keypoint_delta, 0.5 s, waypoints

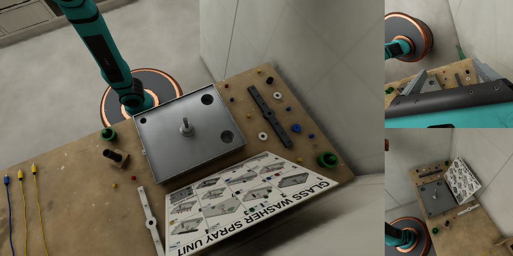R 142 381 689, 0 100 0, 96 0 30, 110. Camera 712, -5 93 36, 100 6 0

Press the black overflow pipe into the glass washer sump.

R366553348562500515442499483
